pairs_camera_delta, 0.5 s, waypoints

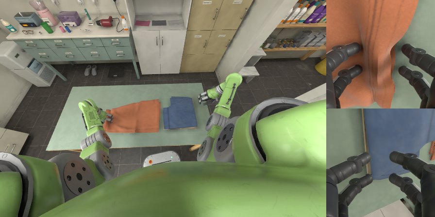R 297 -54 831, -44 42 79, -90 -18 -40, 24, tips 18 -20 146, 18 20 146, -18 20 147, -18 -20 146. L -469 99 907, 2 45 89, -100 3 1, 55, tips 18 36 146, 18 -35 147, -18 -35 146, -18 36 146. Base. Head -12 63. Camera 871, 0 -45 -89

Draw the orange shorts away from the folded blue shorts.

R: position x=+0 y=+0 z=+0 grip=-1 thumb thumb_x=+0 thumb_y=+0 thumb_z=+0 index index_x=+0 index_y=+0 index_z=+0 middle middle_x=+0 middle_y=+0 middle_z=+0 ring ring_x=+0 ring_y=+0 ring_z=+0 | L: position x=-5 y=+0 z=+0 rotation rx=-0.1 ry=+0.1 rz=+0.0 grip=-2 thumb thumb_x=+0 thumb_y=+0 thumb_z=+0 index index_x=+0 index_y=+1 index_z=+0 middle middle_x=+0 middle_y=+1 middle_z=+1 ring ring_x=+0 ring_y=+0 ring_z=+0 | base forward=+1 left=-1 turn_left=+0.0 | head pan=-0.7 tilt=+0.1
